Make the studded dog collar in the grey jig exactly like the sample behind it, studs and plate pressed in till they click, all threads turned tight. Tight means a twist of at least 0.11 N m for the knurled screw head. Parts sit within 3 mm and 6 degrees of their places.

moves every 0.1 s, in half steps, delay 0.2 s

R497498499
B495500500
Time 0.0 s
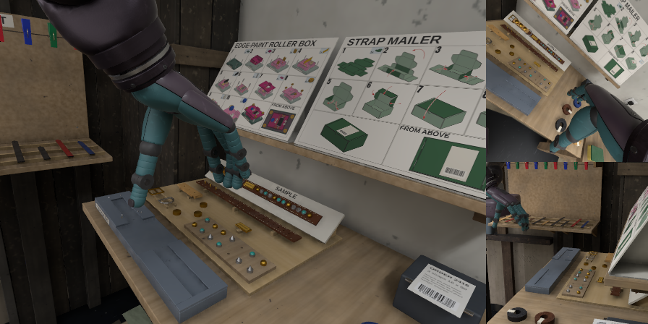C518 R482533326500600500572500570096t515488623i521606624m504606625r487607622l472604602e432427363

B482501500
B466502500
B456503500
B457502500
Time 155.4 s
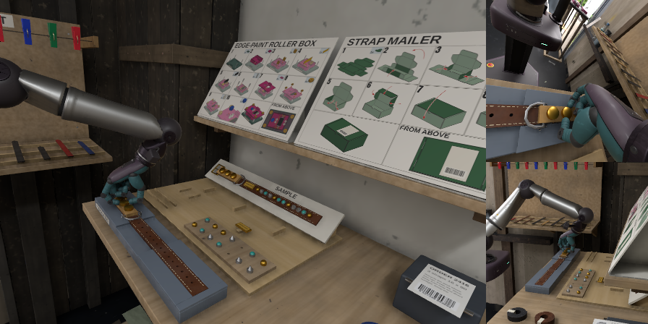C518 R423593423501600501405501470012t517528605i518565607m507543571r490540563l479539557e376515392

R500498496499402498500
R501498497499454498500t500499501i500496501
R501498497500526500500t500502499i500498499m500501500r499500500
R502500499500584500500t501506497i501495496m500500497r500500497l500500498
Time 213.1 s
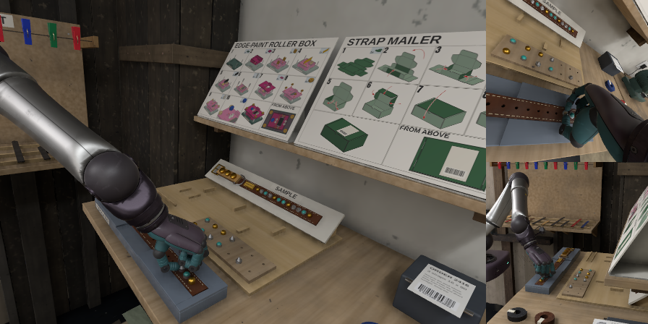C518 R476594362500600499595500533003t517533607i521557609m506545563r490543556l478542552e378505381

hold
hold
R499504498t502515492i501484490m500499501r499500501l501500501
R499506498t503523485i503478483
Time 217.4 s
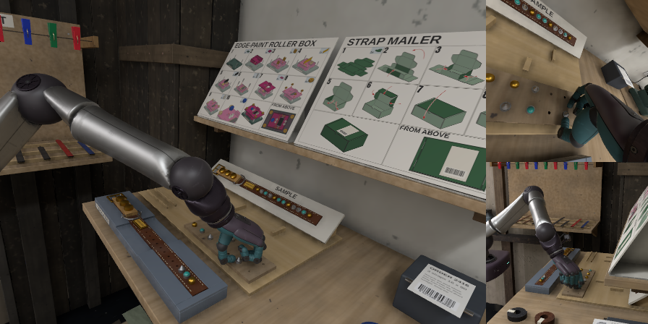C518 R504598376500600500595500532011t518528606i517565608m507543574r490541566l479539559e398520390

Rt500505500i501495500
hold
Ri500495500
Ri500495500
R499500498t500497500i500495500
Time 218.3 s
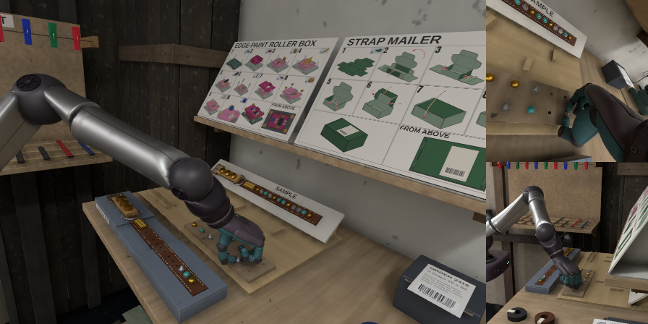C518 R504598376500600500595500532005t517530606i519556608m507543574r490541566l479539559e399520390

R499490498i501496499r500500497l501500497
R499480498i501495498m500500497r500500497l501501498
R495470496t500503498m500500497l500501498
R483466492t501504498i501494497r500501498l500501498
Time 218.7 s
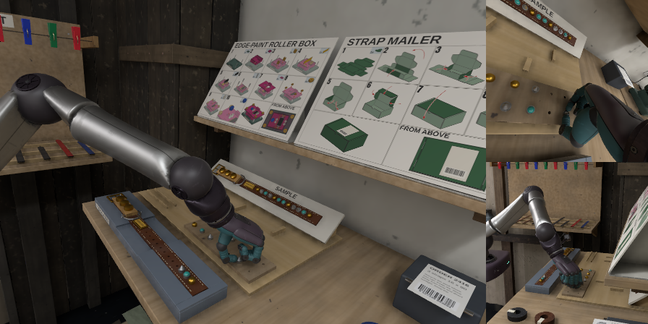C518 R504597376500600500595500532002t517533607i519557608m507543571r490541563l479539557e398520390

R464466485m500500498r500501498
R437474476t500505497i501493496m500501498r500501497l500500498
R408482469t500507496i502492496m500501498
R392494462t500508496i502491496m500500497r500501498l500501498
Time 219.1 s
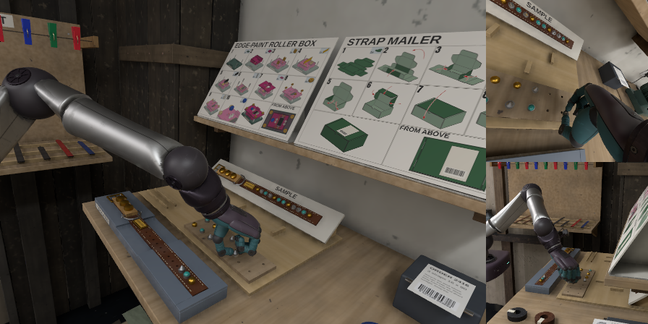C518 R500592375500600500595500532002t518533607i519557608m507543568r490541561l479540555e395518389

R387498461
R401502464t501509495i501490494m500501498r500501498l500501498e421452463
R419504471e437462465
R441508479e457474473
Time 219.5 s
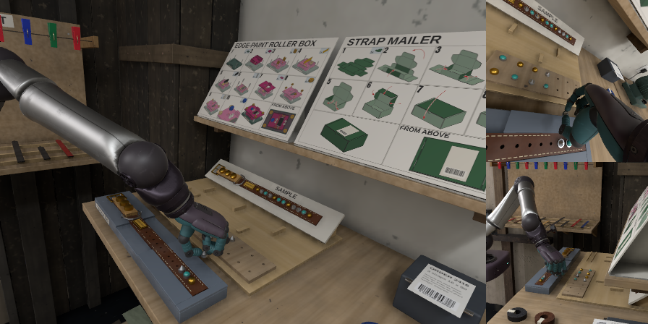C518 R483590369501600500595500532002t518533607i520557609m507544565r490542558l478541552e382509385

R460510486e474488486
R477510491m500500499r500500499e488494493
Re496498498
hold
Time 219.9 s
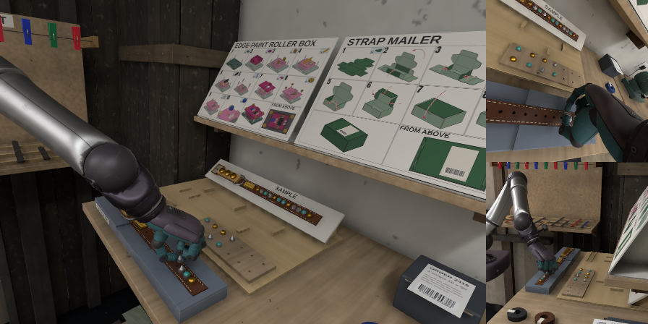C518 R473592366500600500595500532003t518533607i520557609m507545564r490543557l478542551e373504380

R499500498
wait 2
R500502496
hold
R500506496
R499506498
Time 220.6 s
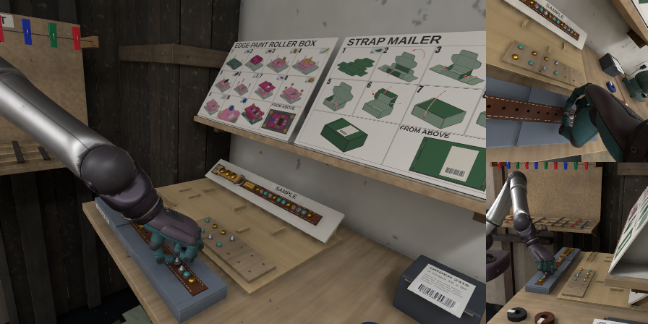C518 R473593366500600500595500532003t518533607i520557609m507545563r490543556l478542551e372504380

R499508498
R499508498
hold
hold
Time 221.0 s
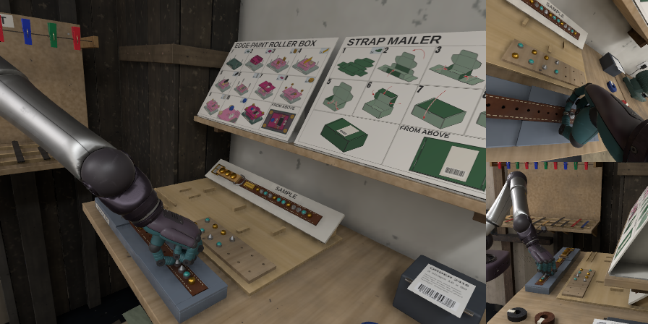C518 R473594366500600500595500532003t518533607i520557609m507545563r490543556l478542551e373504380

hold
R499504498t502516491i502485490m500500501r500500501
R498506497t503521486i503480485l501500501
R498512497t503522486i504479485
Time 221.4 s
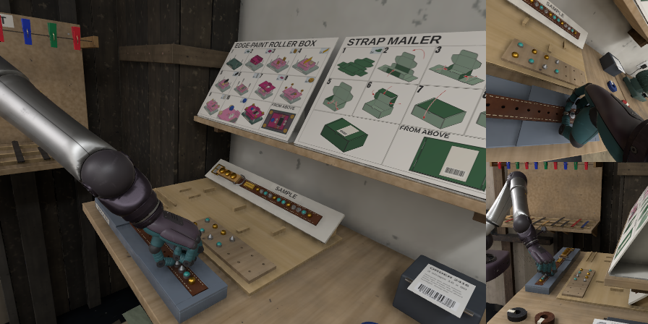C518 R473594366500600500595500532003t518533607i520557609m507545563r490543556l478542551e373504380

R496518498
R495524496t502523485i505478484
R495528496
Rt502524484
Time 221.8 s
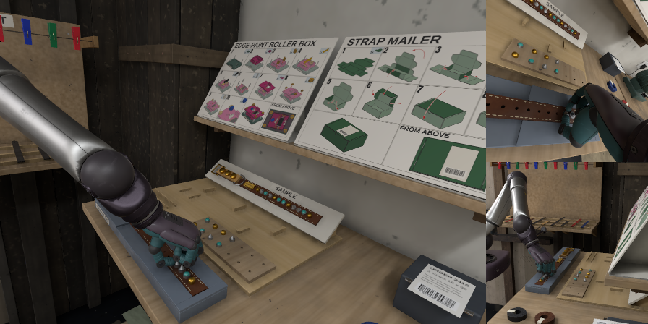C518 R473594365501600500595500532003t518533607i518557608m507545564r490543557l479542552e374504380

hold
Rt502525484i505476483m500500499r499500499l500500499
hold
hold
R499512498t501514493i502486492
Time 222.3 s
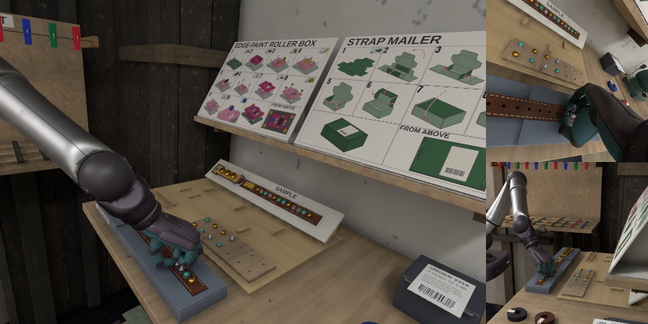C518 R473595365501600500595499532003t518534606i519558608m507545564r490543557l479542552e374504380

R502502499t499500500i500499500m500500501r500500501l500500501
R500498500t500498500i499502500
R501496502t499495500i497504500
R502486503t499494500i498508500m500499503r500500502l501500501
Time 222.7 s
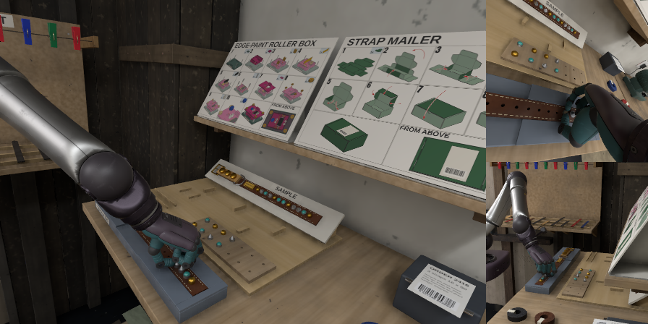C518 R473595365500600500595500532003t519534606i521558608m507545563r490542557l478542551e374504380

R505476508t499497500i499506500m500499505l500500501
R512474523m500500506r501497504l501498503
R524478541m500500506r500498504l500499503
R536486567t500501501m500500505r500500502
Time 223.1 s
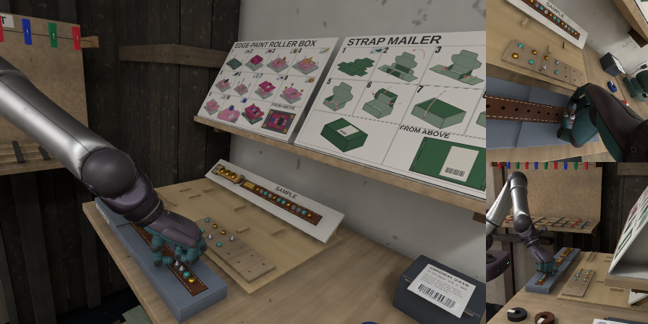C518 R473593366500600500595500532012t518528606i518565608m507544567r490542559l478542553e373504380

R548494588r500500502l501498503
R555498600r500500502l501498503
R558500605r500500502
R558500605r500500502
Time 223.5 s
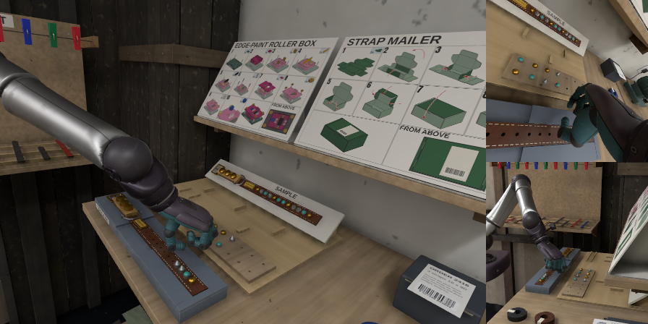C518 R478590376500600499595500532011t518529606i518566608m507544573r490541562l478540556e374508386

R555502603502498499500r500500502l500501501
R546508587
R535514565
R523520540
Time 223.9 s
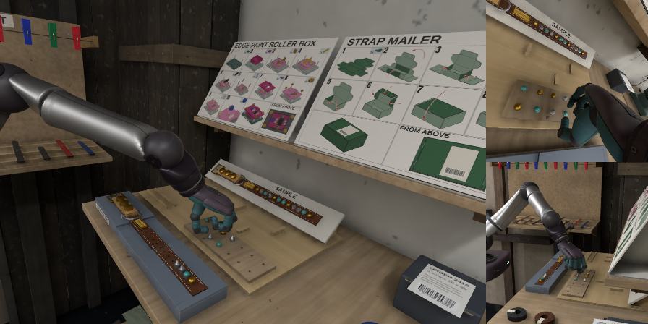C518 R488590393500600499595501532011t518529607i518566608m507544574r490540565l479539559e379518395

R511522521
R505516508
hold
hold
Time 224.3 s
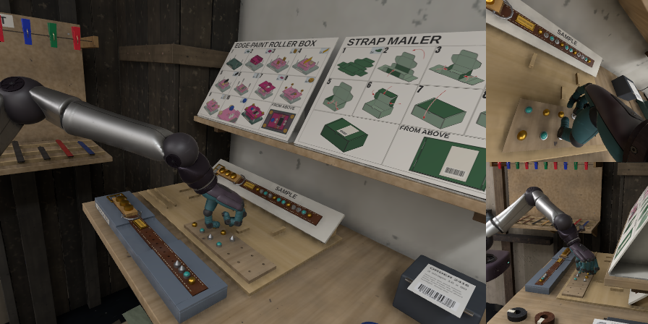C518 R493593403500600500594500533011t518529607i518566608m507544574r490540566l479539559e382523399

hold
R500500496
hold
R501504497
R499512498
R499518498
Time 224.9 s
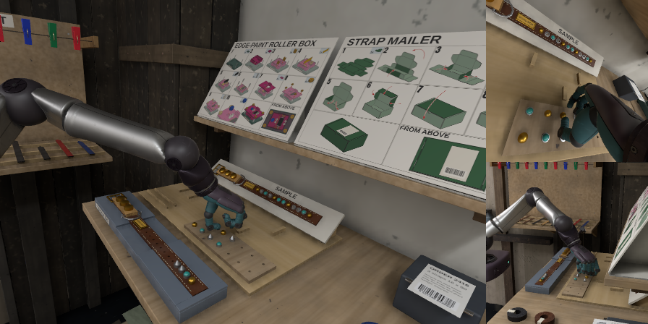C518 R493595403500600500594500533011t518529607i518566608m507544574r490540566l479539559e383524399

R499518498
R501512497
hold
hold
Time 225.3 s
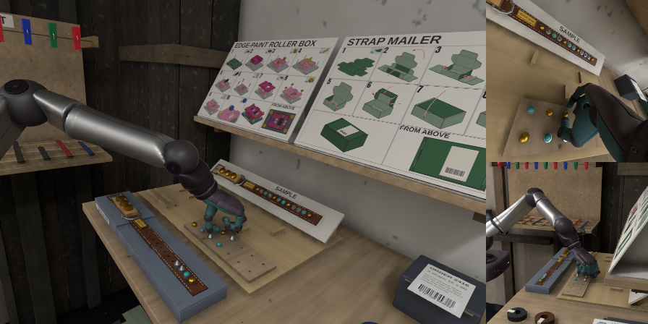C518 R493597403500600500594500533011t518529607i518566608m507544574r490540566l479539559e383524400

hold
Rt500505500i500495500
hold
Ri501495500
Rt500499500i501495500
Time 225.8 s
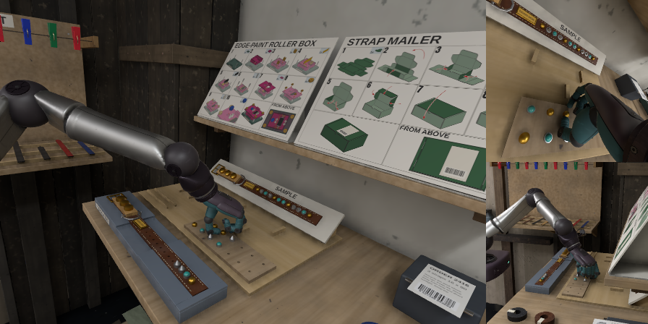C518 R494598403500600500594500533009t518530607i518564608m507544574r490540566l479539559e383525400

Rt500496499i501495500
Ri500495500
Ri500495500
Ri501495500
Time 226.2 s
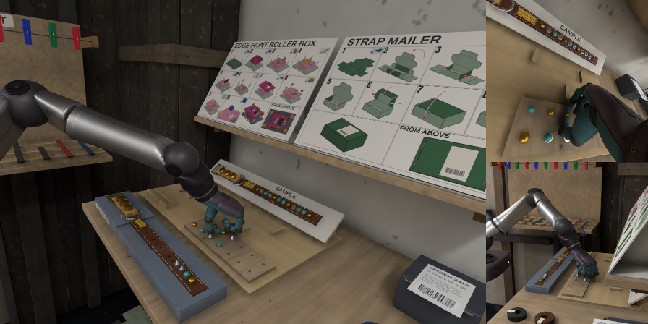C518 R494598403500600500594500533004t518531607i519558608m507544574r490540566l479539559e383525400

Rt500502500i500499499
R498500497t500505499i501496497m500500498r500500498l500500499
Rt500508497i501493495m500500497r500500497l501500497
Ri502492495m500500497r500500497
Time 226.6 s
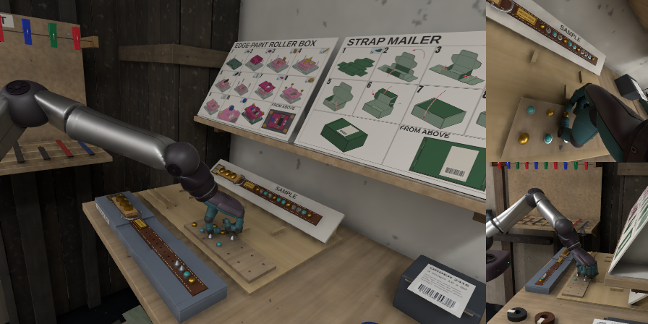C518 R494598403500600500594500533005t518530606i519554609m507544574r490540566l479539559e384525400

R499496498i502491494m500500497r500500497l501501497
R499490498m500500497r500500497
R499482498m500500497r500500497l500500498
R497472495t500505496m500500497r500500497l500500498
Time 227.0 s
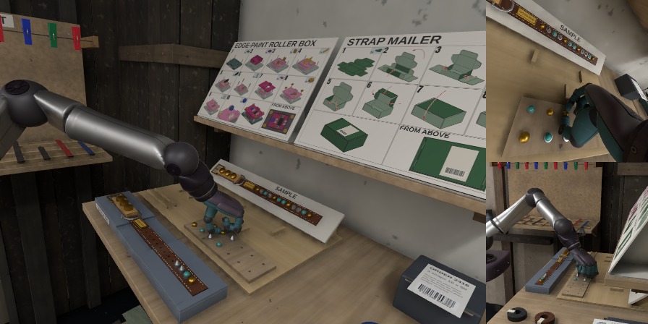C518 R493598403500600500594500533002t518533607i520556609m507544570r490540562l479540556e383525400

R490468485
R480466470i501491494m500500497r500501497l500501498
R465472446e474460471
R448482424m500500497l500501498
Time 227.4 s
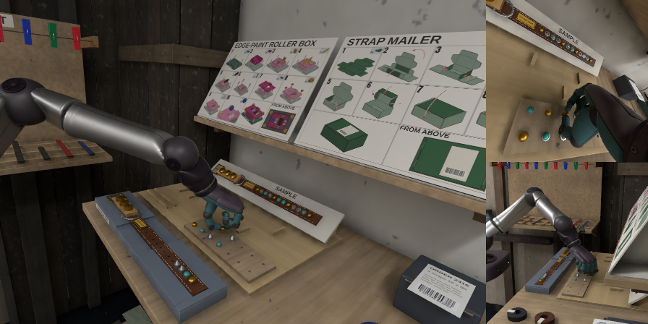C518 R493594402500600500594500533002t518533607i519556609m507544566r490540559l479540553e382523399

R438492407m500501498r499501499
R431498397
R429500398
R433500403r500501499
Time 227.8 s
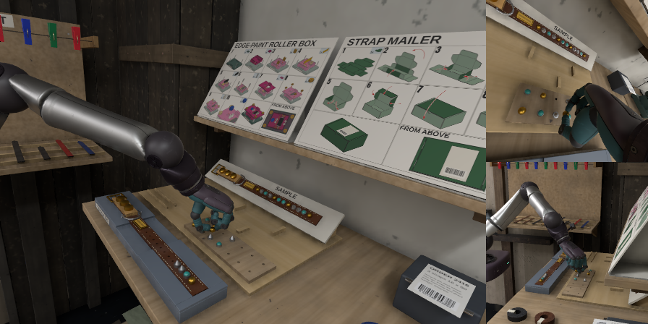C518 R486590392500600500594500533003t518533607i518556609m507545563r490541557l478541551e377516393

R441502416
R454504432
R466508451e487476468
R478510466
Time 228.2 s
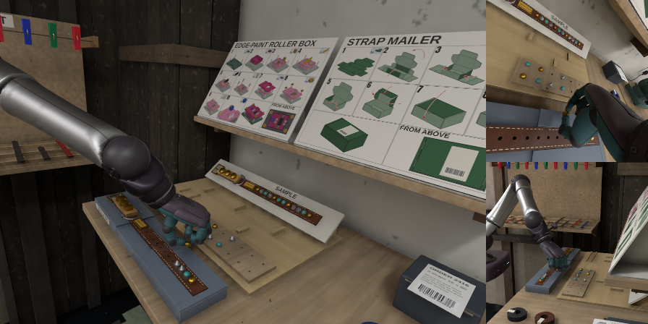C518 R475590376501600500595499533003t518533607i518556609m507545563r490542556l478541551e370507385

R487510480
hold
R497504495
hold
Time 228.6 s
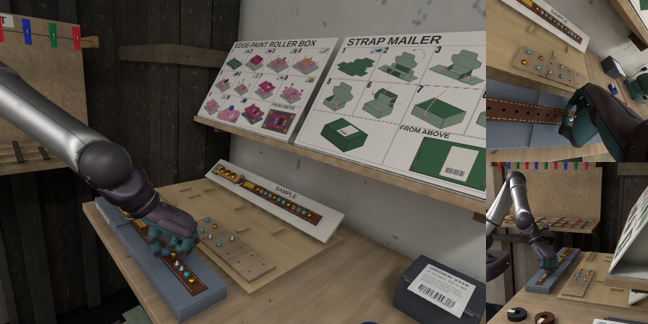C518 R470592370500600500594500533003t518533607i518556609m507545563r490542556l478541551e368504380

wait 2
R501500497
R501504497
R502506499
R499508498
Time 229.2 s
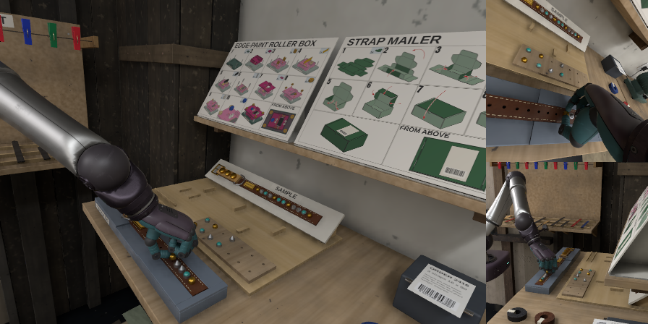C518 R470593369500600500594500533003t518533607i518556609m507545563r490542556l478541551e369504380

R499508498
R499506498
hold
R499502498
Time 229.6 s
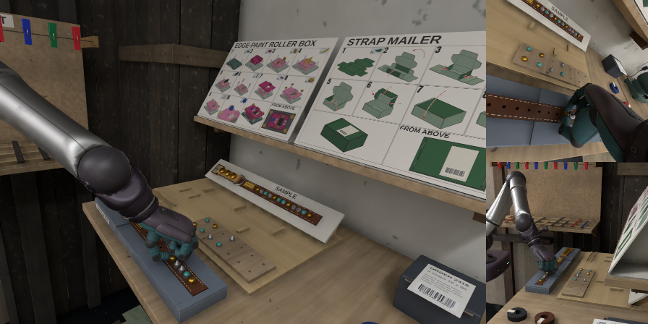C518 R470594369500600500594500533003t518533607i518556609m507545563r490542556l478541551e369504380

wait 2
R499504498t500511493i504484490m500500501r500500501l500500501
R499506498t501520487i505478483
R498512497t502522484i506476480
R498518497t502524483i506473479r500501499
R496522498m500500499l500500499
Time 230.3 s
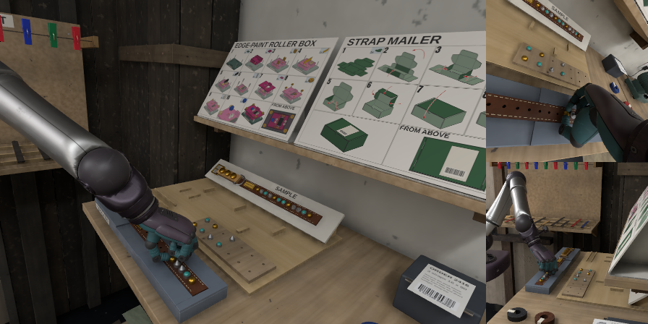C518 R470594369500600500594500533003t518533607i518556609m507545563r490542557l478541551e369504380

R496528498i506473480
Rt503524483
hold
hold
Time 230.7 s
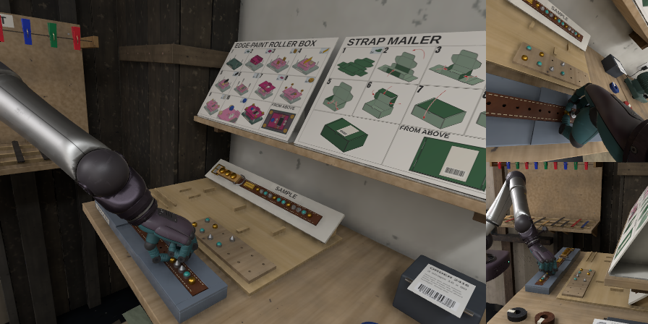C518 R470595369501600500595499533002t518534606i519557609m507545563r490543556l478541551e370504380

R500514500t502519489i504478486
R500504500t500507497i501491497
R500500500t500499500i500501500
R502498499t500497500i500503500
R503488501t500494501i499506500
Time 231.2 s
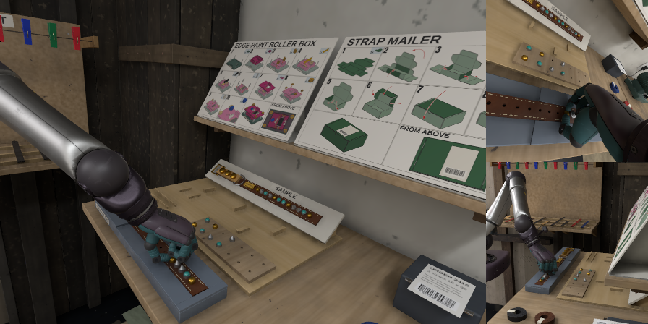C518 R470595369501600500594499533002t518534606i519557609m507545563r490543556l478541551e370504380

R508478505t500492501i499508500m500499505r500498503l501499504
R518474517t500496500i499505499m500498507l500499503
R533476529t500501499m500498508r500498507l501498505
R554484546m499500506r500500504l500500503
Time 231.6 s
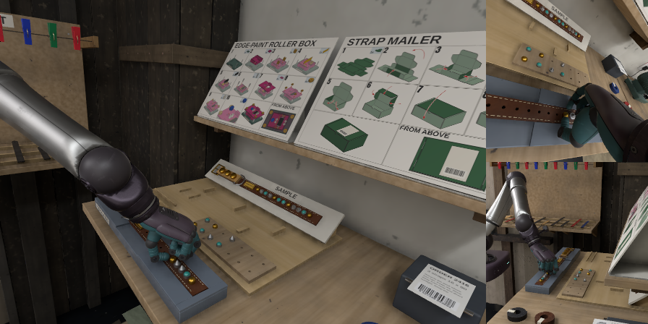C518 R470593370500600500594500533011t518528607i518563609m507545564r490543557l478541552e369504381

R569492563m499501504r500500503l500500503
R580498572r500500502l501500502
R580502572r500500502l501500502
R568508561m500500501r500500502
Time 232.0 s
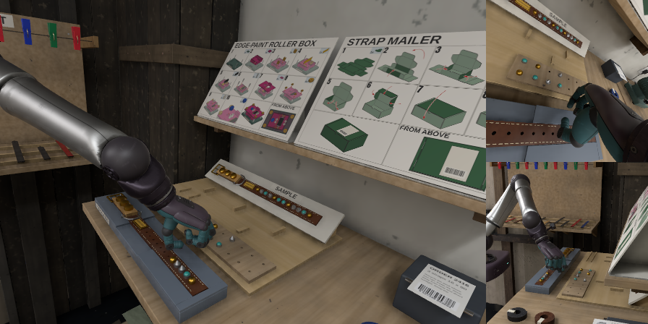C518 R478590376500600500594500533011t518528606i517565608m506543573r490541562l478540557e373508386

R551514546r500500502l500500501
R530520528
R517522515r500499501l500499501
R506518506
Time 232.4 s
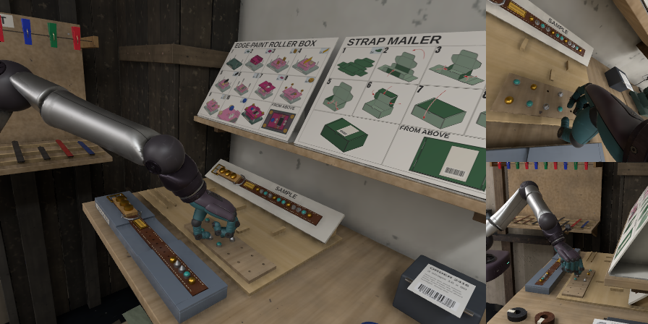C518 R490591387500600499594501533011t518529606i517566608m506543574r490541565l479540559e382516393

hold
hold
hold
hold
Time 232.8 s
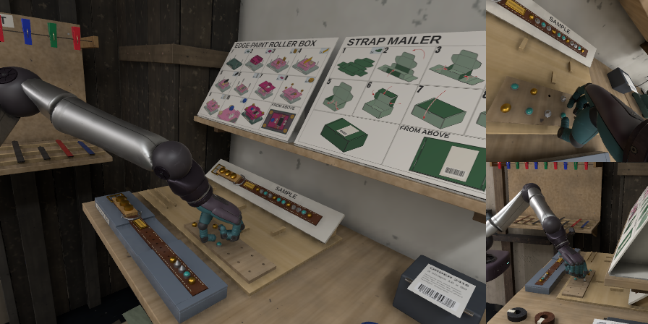C518 R492595390500600500594500533011t518529606i517566608m506543574r490540566l478539560e384518394

R501506497e504496495
R501514497
R500518496
R499516498
hold
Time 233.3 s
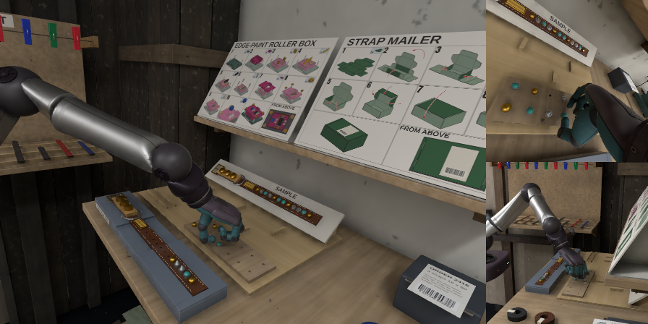C518 R492596390500600500594500533011t518529606i517566608m506543574r490540566l478539560e384518394

R499504498
hold
Rt500505500i501495500
hold
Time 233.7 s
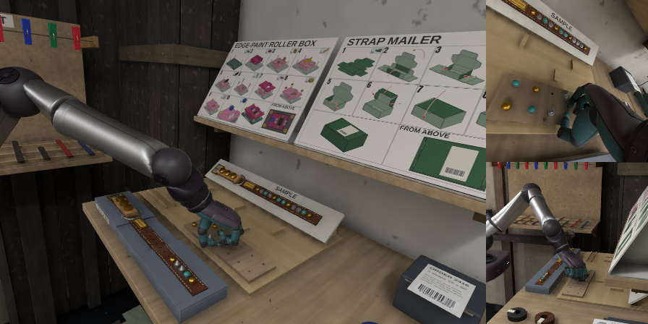C518 R492598390500600500594500533011t518529606i517566608m506543574r490540566l478539560e385518394

Ri501495500
Ri500495500
Rt500496500i500495500
Ri501495500
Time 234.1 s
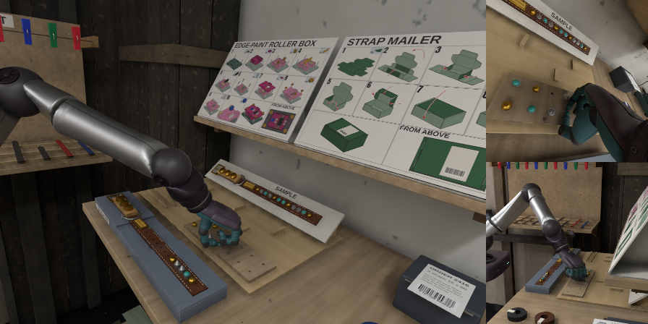C518 R492598390500600500594500533004t518533606i518560608m506544574r490540566l478539560e385518394

Rt500501500i500498499
Rt500506498i500497497m500500498r500501498l501501498
Rm500500497r500500497
Ri501496498m500500497r500500497l501500497
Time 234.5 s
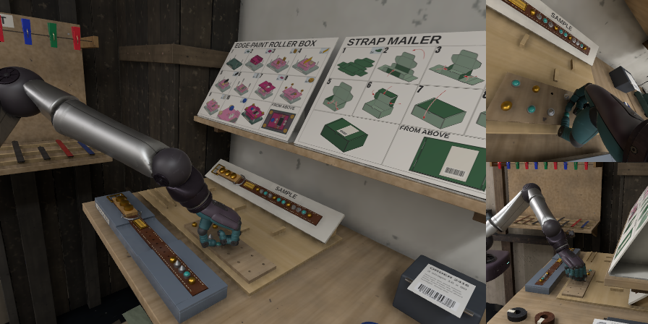C518 R492598390500600500594500533004t518531606i519556608m506544574r490540566l478539560e385518394

R499498498i501495498m500500497r500500497l500500498
R501492497t500504498i501494497m500500497r500500497l500500498
R499486498i501493497m500500497r500500497l500500498
R498476497
